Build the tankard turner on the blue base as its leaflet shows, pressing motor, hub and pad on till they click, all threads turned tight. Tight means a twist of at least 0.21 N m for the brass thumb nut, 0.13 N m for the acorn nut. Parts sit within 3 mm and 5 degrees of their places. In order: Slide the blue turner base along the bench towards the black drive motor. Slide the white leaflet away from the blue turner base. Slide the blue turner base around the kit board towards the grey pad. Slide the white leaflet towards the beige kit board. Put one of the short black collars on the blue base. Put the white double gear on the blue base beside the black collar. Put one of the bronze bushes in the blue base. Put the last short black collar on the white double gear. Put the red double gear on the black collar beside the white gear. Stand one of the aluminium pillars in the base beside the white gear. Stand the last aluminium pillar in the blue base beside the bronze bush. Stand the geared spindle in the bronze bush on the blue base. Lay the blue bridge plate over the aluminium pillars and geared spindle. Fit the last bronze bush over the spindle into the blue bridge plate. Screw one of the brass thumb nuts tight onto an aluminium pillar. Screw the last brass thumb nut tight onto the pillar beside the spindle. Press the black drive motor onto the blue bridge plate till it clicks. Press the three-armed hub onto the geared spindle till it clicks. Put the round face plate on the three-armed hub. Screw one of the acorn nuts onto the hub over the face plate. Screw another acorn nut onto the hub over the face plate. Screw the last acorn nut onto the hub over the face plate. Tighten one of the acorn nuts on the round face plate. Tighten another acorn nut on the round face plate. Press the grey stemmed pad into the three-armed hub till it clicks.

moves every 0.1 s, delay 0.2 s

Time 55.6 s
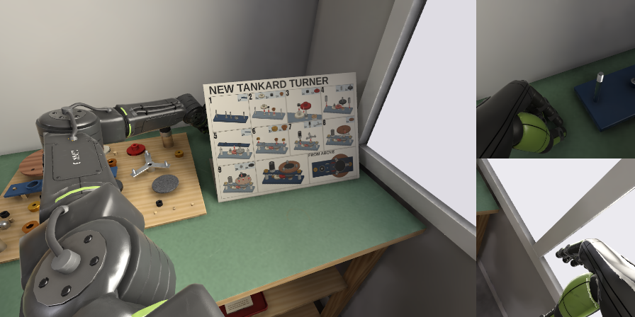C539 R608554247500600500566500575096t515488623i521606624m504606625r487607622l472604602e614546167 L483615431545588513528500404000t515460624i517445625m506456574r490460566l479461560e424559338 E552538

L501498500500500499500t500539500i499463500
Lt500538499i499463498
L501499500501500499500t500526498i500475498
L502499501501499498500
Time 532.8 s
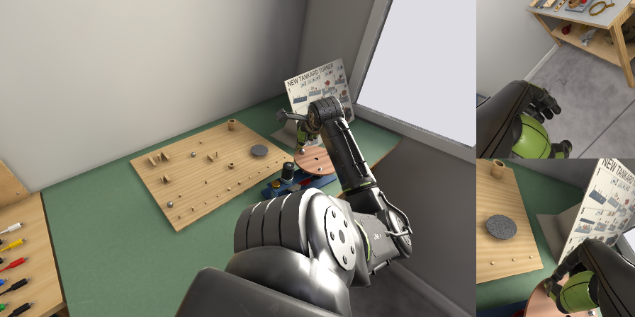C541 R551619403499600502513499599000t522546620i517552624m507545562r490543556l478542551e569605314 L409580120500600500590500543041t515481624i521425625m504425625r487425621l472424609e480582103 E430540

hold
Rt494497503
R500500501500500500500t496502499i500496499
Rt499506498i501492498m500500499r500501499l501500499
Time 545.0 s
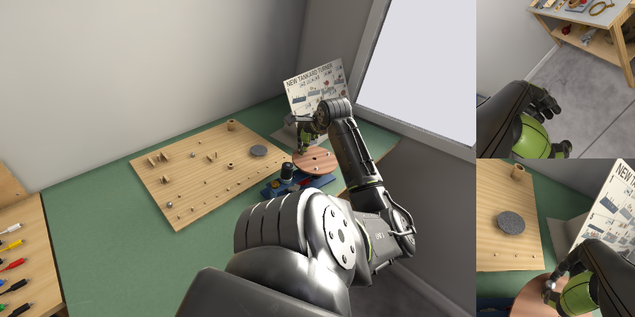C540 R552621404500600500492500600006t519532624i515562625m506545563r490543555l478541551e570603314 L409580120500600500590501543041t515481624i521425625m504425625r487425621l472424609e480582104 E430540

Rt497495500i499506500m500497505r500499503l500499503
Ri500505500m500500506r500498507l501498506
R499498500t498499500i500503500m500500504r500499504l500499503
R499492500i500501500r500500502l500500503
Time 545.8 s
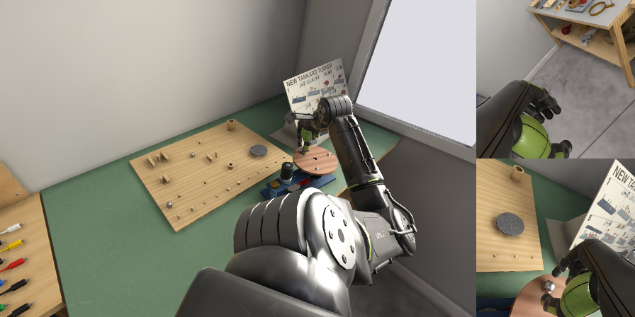C540 R552617404500600500492500600016t516525624i515569625m506543570r490541563l478540558e570602315 L409580120500600500590501543041t515481624i521425625m504425625r487425621l472424609e480582103 E430540

Rm500500502r500500502
Rm500500502
Rm500500502r500499501l500499501
Rm500500502
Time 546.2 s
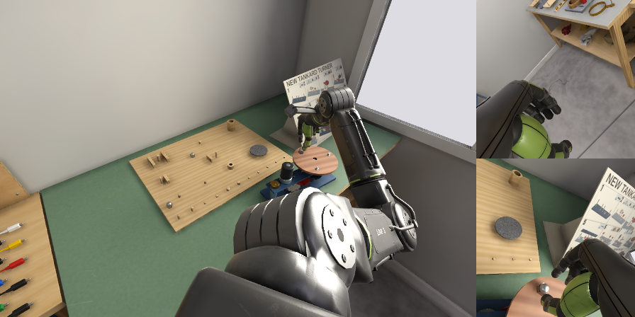C540 R552614404500600500492500600015t516525624i515568625m507543573r490541565l479540559e571601316 L409580120500600500590501543041t515481624i521425625m504425625r487425621l472424609e480582103 E430540

R499500501500504500500
R499500501500509500500
R499499500500515500500
R499499500500520500500
R499499500500522500500
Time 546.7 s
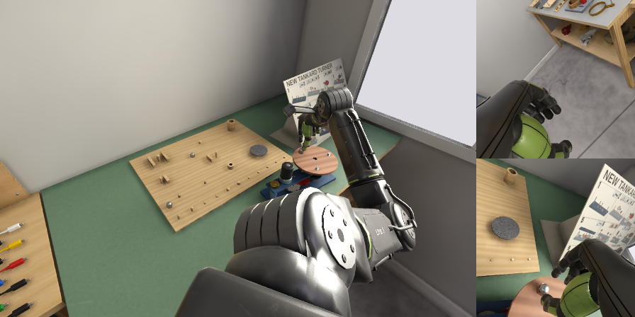C540 R552614404500600500501500600015t516525624i515568625m507543574r490540566l478539560e570602316 L409580120500600500590501543041t515481624i521425625m504425625r487425621l472424609e480582103 E430540

R499499500500521500500
R499499500500516499500
R499500501500511499500
hold
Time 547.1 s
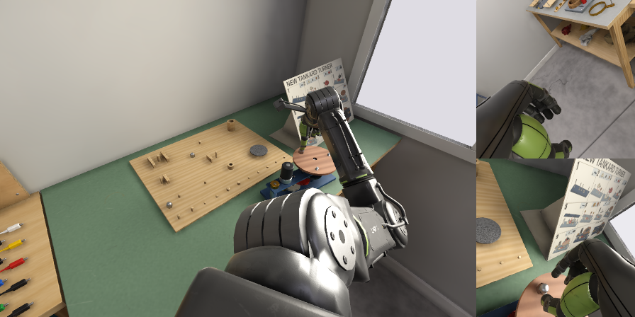C540 R552614404500600500532500595015t516525624i515568625m507543574r490540566l478539560e567603319 L409580120500600500590501543041t515481624i521425625m504425625r487425621l472424609e480582103 E430540

R499499500
R499499500500500500500
R499499500
R499500500500501500500
R499502500500504500500
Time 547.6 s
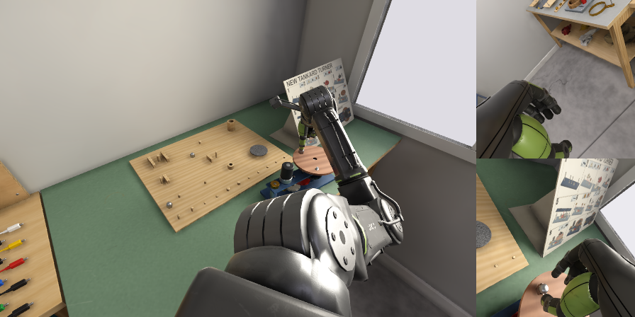C540 R552614404500600500538500592015t516525624i515568625m507543574r490540566l478539560e567603319 L409580120500600500590501543041t515481624i521425625m504425625r487425621l472424609e480582103 E430540

R499503500500507500500
R499504500500508500500e500499502
R499504500500509500500
R499504499500509500500
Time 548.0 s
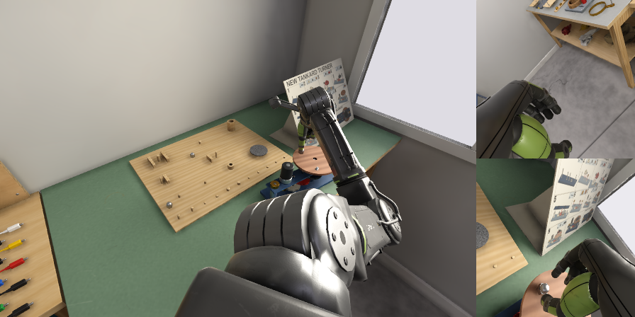C540 R552616404500600500545500589015t516525624i515568625m507543574r490540566l478539560e566603320 L409580120500600500590501543041t515481624i521425625m504425625r487425621l472424609e480582103 E430540

R498503500500509500500
R498503500500509500500
R499504500499509500500
R499505500500509500500
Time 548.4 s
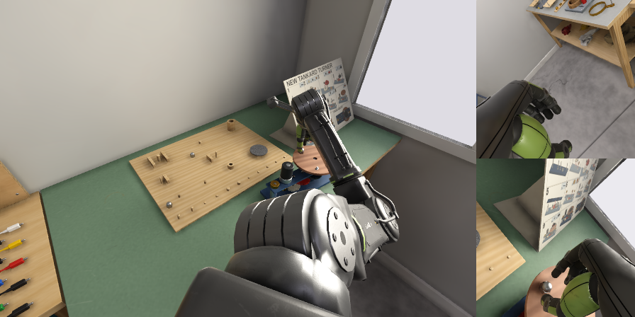C540 R552617404500600500557500582015t516525624i515568625m507543574r490540566l478539560e565603321 L409580120500600500590501543041t515481624i521425625m504425625r487425621l472424609e480582103 E430540

R499504500500509500500
R499504500500509500500
R499503500500508500500
hold
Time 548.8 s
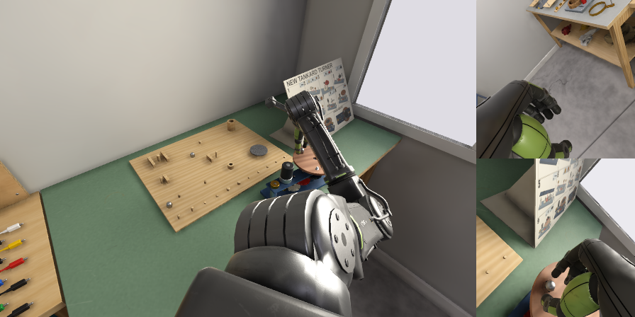C540 R552619404499600500567500574015t516525624i515568625m507543574r490540566l478539560e563604322 L409580120500600500590501543041t515481624i521425625m504425625r487425621l472424609e480582103 E430540

hold
hold
Rt499503500i500495500
hold
Rt500503500i500495500
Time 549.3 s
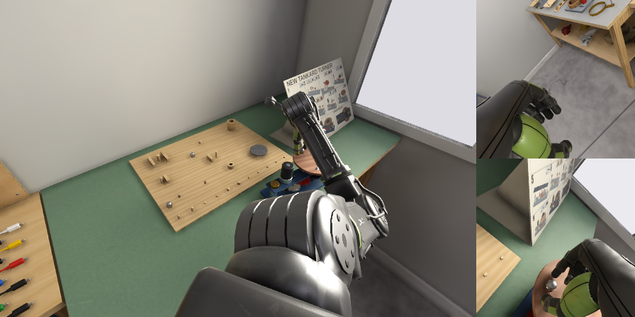C540 R552620404499600500571500570015t516525624i515568625m507543574r490540566l478539560e562605323 L409580120500600500590501543041t515481624i521425625m504425625r487425621l472424609e480582103 E430540

Rt500503500i500495500
Rt500503500i500495500
Rt500503501i500499500
Rt500503501
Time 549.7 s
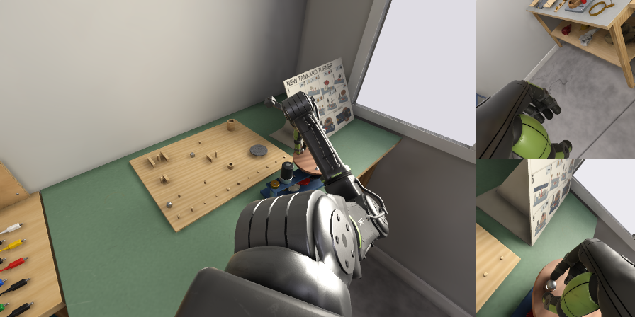C541 R552620404499600500571500570008t515529624i515562626m507543574r490540566l478539560e562604323 L409580120500600500590501543041t515481624i521425625m504425625r487425621l472424609e480582103 E430540

Rt500501500i501496499
R499500500t501508497i502489497m500500498r500501498l500501498
R499500500t501514495i503483495m500500497r500500497l501500497
Rt502516494i503483494m500500497l501501497
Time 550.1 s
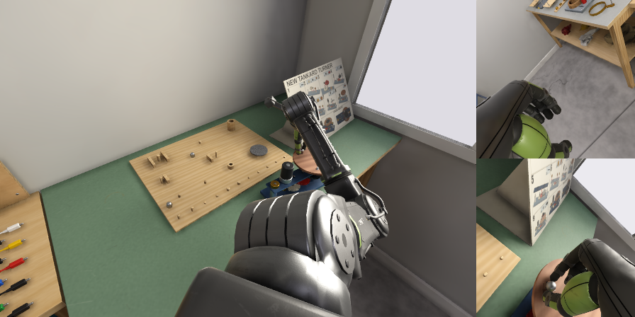C540 R552620404499600500571500570006t515531625i516561626m507543574r490540566l478539560e562604323 L409580120500600500590500543041t515481624i521425625m504425625r487425621l472424609e480582103 E430540

Rt501517494m500500497r500500497l501501497
Ri502484494m500500497r500500497
Rt501516495m500500497l500500498
Rm500500497r500500497l500500498
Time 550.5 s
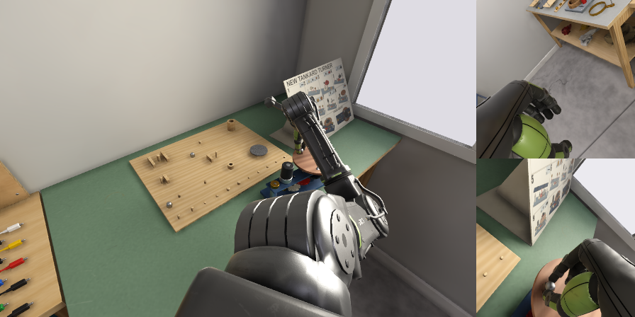C540 R552620403499600500571500570003t516532624i517558625m507543570r490540562l479540556e562605323 L409580120500600500590500543041t515481624i521425625m504425625r487425621l472424609e480582103 E430540

R499500500500503500500t502525491i504475489m500500497l500500498
R499500500500509500500t504533485i507468483m500500497r500501497l500501498
R499500500499513500500t504534484i506468482m500500497l500501498
R499500500499514500500t505535484i506467482
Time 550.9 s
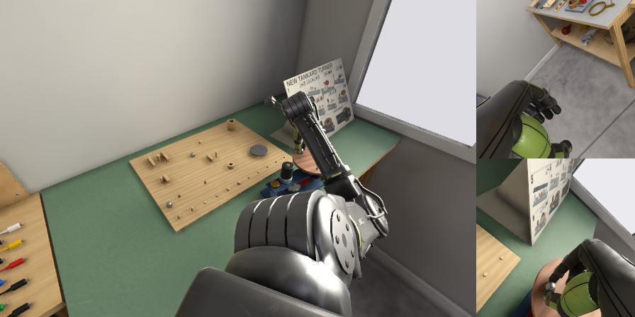C540 R552620403499600500574500568003t516532624i517557625m507543567r490540559l479540553e561605324 L409580120500600500590501543041t515481624i521425625m504425625r487425621l472424609e480582103 E430540

R499501500500514500500t506535483m500501498r499501499
R499501500500514500500l500501499e495497509
R500500500500511500500
Rt510536483m500501499r500501499
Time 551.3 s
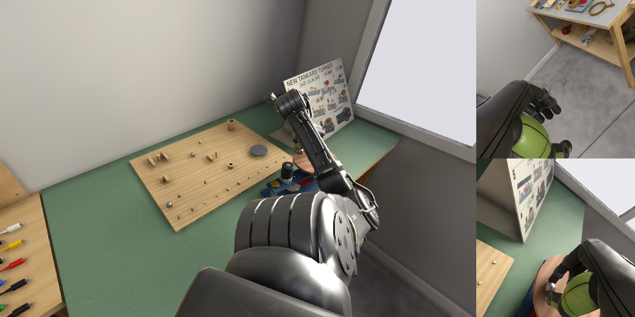C541 R552620404499600501586500551003t512532624i516556625m507544564r490541557l478541552e559604328 L409580120500600500590500543041t515481624i521425625m504425625r487425621l472424609e480582103 E430540

hold
R499501499
hold
R499501500499503500500t512535483i507469482r500501499
R499501500499509500500e507486506
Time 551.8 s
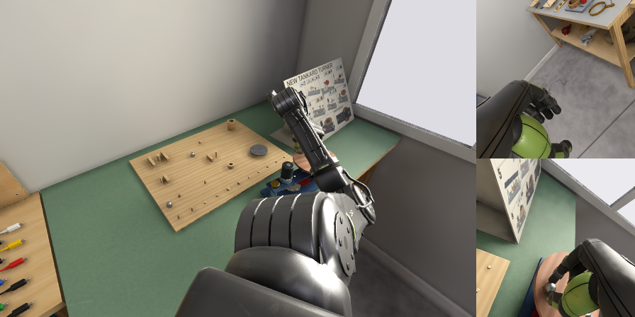C541 R552620404499600501589500545003t511533624i516556625m507545563r490542556l478542551e558603329 L409579120500600500590501543041t515481624i521425625m504425625r487425621l472424609e480582103 E430540

R499501500500513500500e521467508
R499501500500514500500e523459510
R499501499499511500500t512532486i506473486e514469509
Rt513534485i506472485
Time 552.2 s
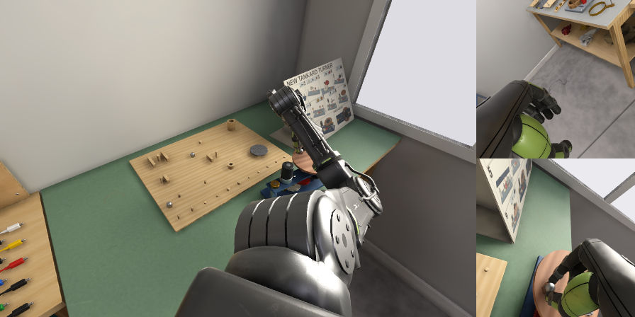C540 R552620404500600501595500532003t511532624i516555625m507545563r490543556l478542551e565592332 L409580120500600500590501543041t515481624i521425625m504425625r487425621l472424609e480582103 E430540

R498501500t513536483i506471484
hold
Rt504528486i506471483
Rt503523488i506472484
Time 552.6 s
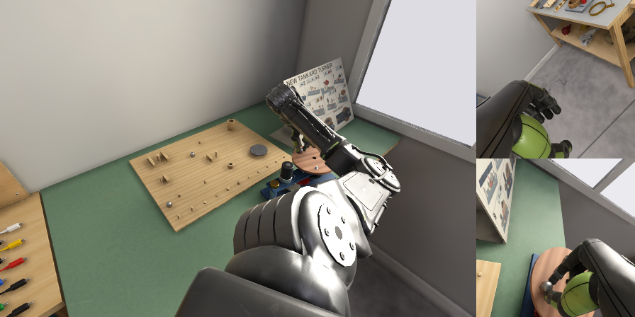C540 R553619403500600500597500525000t516543621i517551623m507545563r490543556l478542551e566588334 L409580120500600500590500543041t515481624i521425625m504425625r487425621l472424609e479582104 E430540

Rt499492503i499506502m500499503r500499503l501499502
Rt500497504m499498512r500497511l501497509
hold
Rt501502502r500499507
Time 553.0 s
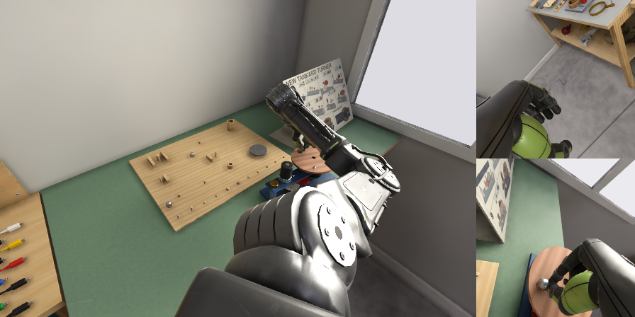C540 R553619403500600500597500524000t514541622i517553624m507545564r490542557l478541552e565588334 L408580120500600500590500543041t515481624i521425625m504425625r487425621l472424609e479582104 E430540

Rt503507498i502489497m500501501r500500501l500500501
Rt503507497m500500498r500500498l500500498
Rt503505498i502489497m500500497
Rt503506498r500501498
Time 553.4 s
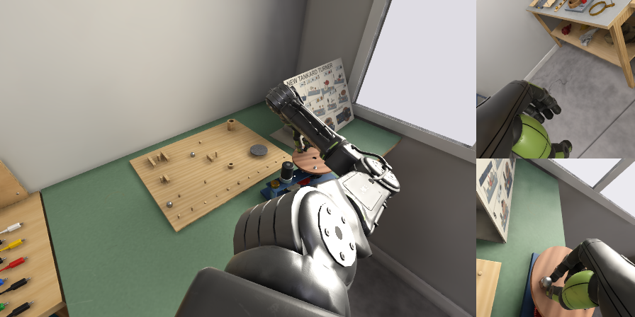C540 R553619403500600500597500524000t513540625i516559626m506544574r490540566l479539559e565588334 L408580120500600500590500543041t515481624i521425625m504425625r487425621l472424609e479582104 E430540

Rt503507497i502489496m500500498r500501498l500501499
Rt503509497i502488496m500500498l500501498
Rt503510497r500500498
Rt503510497i502487496m500500498
Rt504510497i502486495m500500497r500500498l501500498
Rt504511496i503485494r500501498
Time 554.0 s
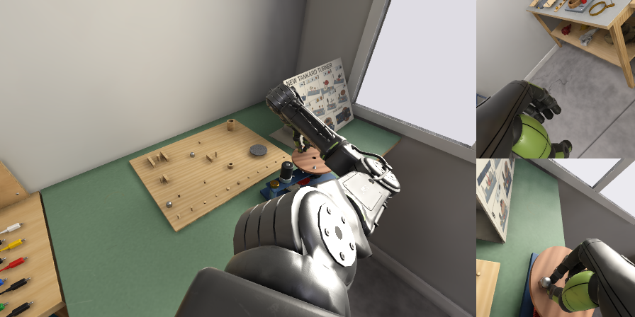C540 R553620403500600499597500524000t513542623i516557626m506544570r490541562l478540556e565588334 L408580120500600500590500543041t515481624i521425625m504425625r487425621l472424609e479582104 E430540

Rt504508497i502487495m500500497r500500497l501501498
Rt504503499i502490496m500500497r500501497l500501498
Rt503501500i501492497l500500498
Rt504500500m500500497r500501498l500500498
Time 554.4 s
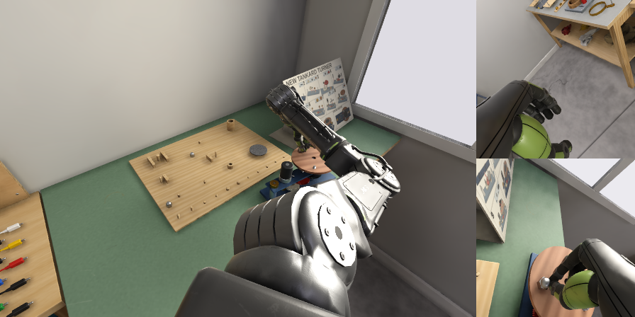C540 R553620403500600499597500524000t512548621i516555625m506544567r490541559l479541554e565589334 L408579120499600500590501543041t515481624i521425625m504425625r487425621l472424609e479582104 E430540

Ri501492497m500501498r499501498l500501498
Rt504499500i501492497m500501498
R499500501500500500500t503494503i501500500m500499510r500498509l500498508
Rt504497502i501496499m500499510r500498509l501498508
Rt504501500i501493498m500499505r500499504l501499504
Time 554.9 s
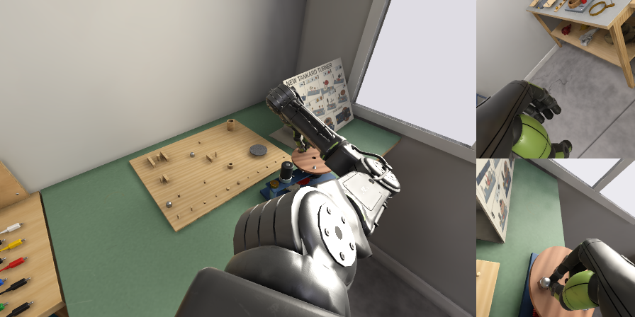C540 R553620403500600499597500524000t512547621i516556625m506545564r490542556l478542551e565589334 L408580120500600500590500543041t515481624i521425625m504425625r487425621l472424609e479582104 E430540

Rm500500497r500500497l501501498
Rt504504499i501492498m500500497r500500497
R499500501500500500500m500500497r500500497l500500498
Rt503504499m500500497r500500497l500500498
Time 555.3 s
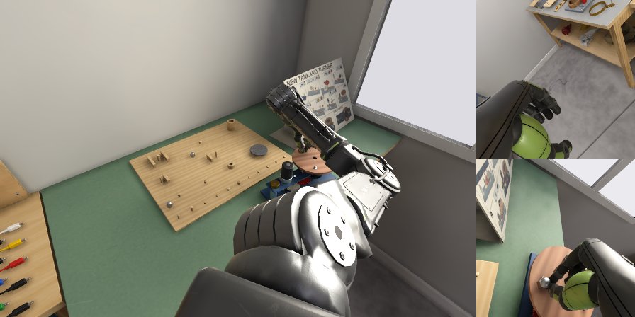C540 R553620403501600499597500524000t512544623i516555625m506543570r490540562l479540556e566589333 L408579120500600500590500543041t515481624i521425625m504425625r487425621l472424609e479582104 E430540

hold
Rm500500497r500501497l500501498
Rt502501499i501496498
Rt502497499i501500499m500500499r500501500l500500499
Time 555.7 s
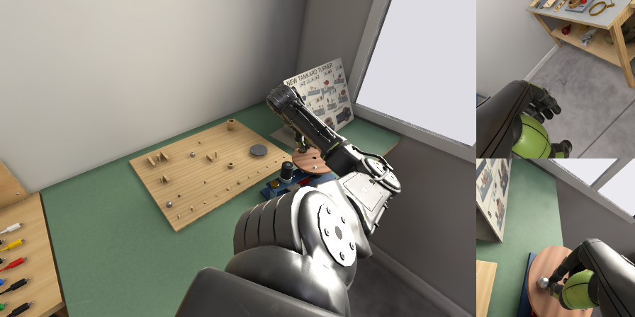C540 R554620402501600499597500523000t513546622i517553625m506543566r490541558l479541553e566589333 L408579120500600500590500543041t515481624i521425625m504425625r487425621l472424609e479582104 E430540

Rt501487501i500509501m500499503r500498503l500500502
Rt501479502i499516502m500500508r500499506l500500504
Rt501479502i499517502m500500507l500499504
Rt501486501i499511501r500500504
Rt500495500m500500502l500500502
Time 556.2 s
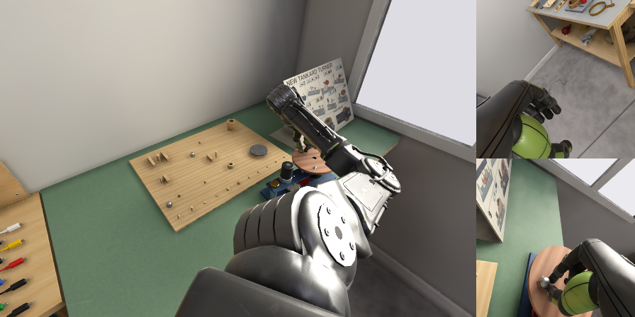C540 R553620402501600499597500523007t514531623i516564626m506543570r490540562l478541555e566589333 L408579120500600500590500543041t515481624i521425625m504425625r487425621l472424609e479582103 E430540

Ri499500500m500500502r500500502l500500502
Rt500502500
R498494501501499501500e504493500
R495488503501498501500r500500501e507484502
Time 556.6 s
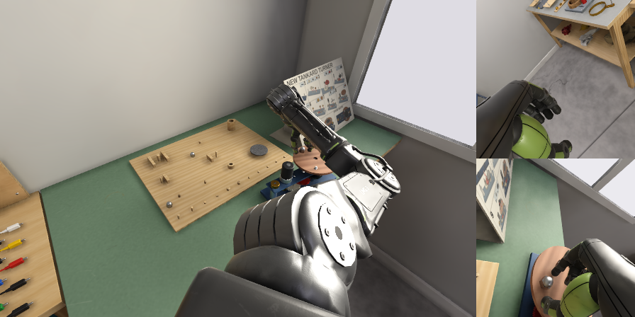C541 R553620402500600499597500523019t514523623i515571627m506543574r490540565l478540558e566589333 L409579120499600500590501543041t515481624i521425625m504425625r487425621l472424609e480582103 E430540

R495485503l501499501e506480505
R497485501t500501501e505481504
R499489500e504487502
hold
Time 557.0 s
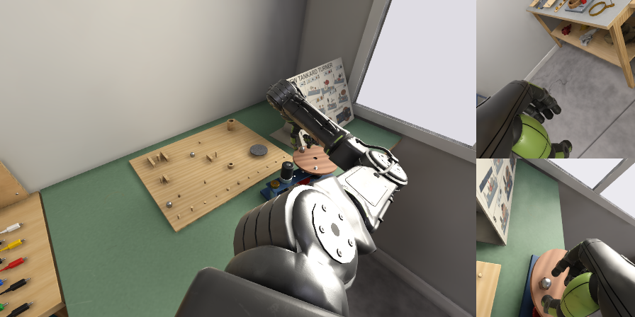C541 R552615403500600500597500525017t515525624i515571627m506543574r490540566l478539559e568581334 L409579120500600500590501543041t515481624i521425625m504425625r487425621l472424609e480582103 E430540

hold
hold
hold
hold
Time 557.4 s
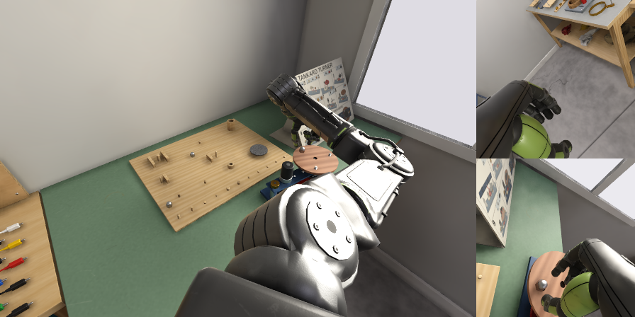C541 R552613403499600500597501525016t515525625i515571627m506543574r490540566l479539560e569580335 L409579120500600500590501543041t515481624i521425625m504425625r487425621l472424609e479582103 E430540

hold
R498499500
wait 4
R498500499499497501500
R497500500498493503500
R496500500496488504500
R495499500495484505500e502508494
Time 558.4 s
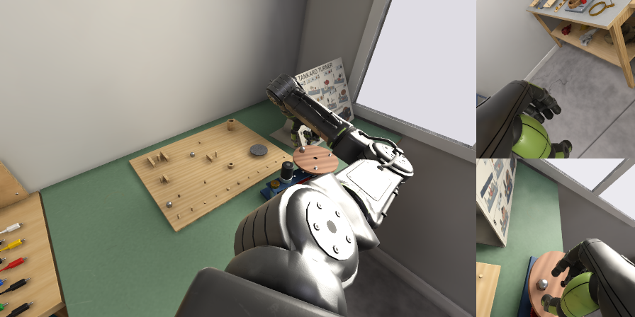C541 R552614403498600499596502528016t515525625i515571627m506543574r490540566l479539560e569580334 L409579120500600500590501543041t515481624i521425625m504425625r487425621l472424609e480582103 E430540

R494499500496480506500e502512492
R494498501497476507500e503512490
R496497501497473506500e503512489
R497496501499472505500e502514489
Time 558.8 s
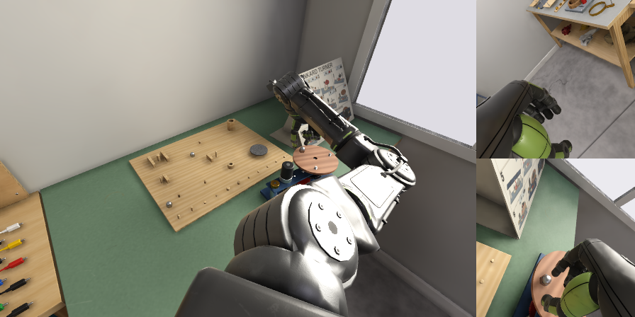C541 R550614403491599491585512552016t515525625i515571627m506543574r490540566l479539560e570584331 L409579120500600500590501543041t515481624i521425625m504425625r487425621l472424609e479582103 E430540

R498495500501470504500e502515488
R499493500503470503500e502514487
R501493501504471501500e501514488
R503493501506473499500e500514488
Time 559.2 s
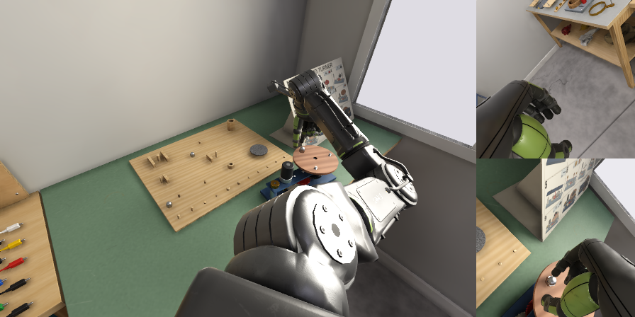C541 R549612403489598486554518582016t515525625i515571627m506543574r490540566l479539560e571590326 L409579120500600500590501543041t515481624i521425625m504425625r487425621l472424609e479582103 E430540

R504493501507476498500e500514488
R504493501507479497500e499512490
R504495500507483497500e499510491
R504495501506487497500e499508492
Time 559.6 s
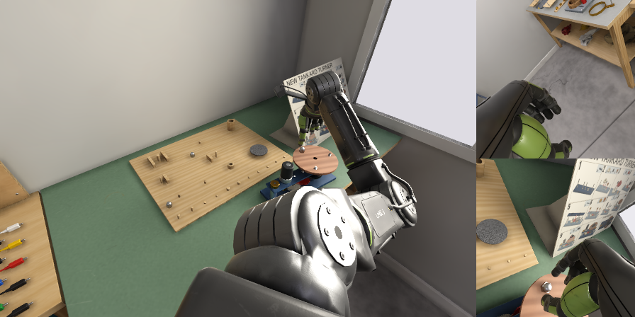C540 R551609404495600492519509598016t515525625i515571627m506543574r490540566l479539560e571596321 L409579120500600500590501543041t515481624i521425625m504425625r487425621l472424609e479582103 E430540

R503496501505491498500e499506495
R501497500503494499500e500504497
R500499500
hold
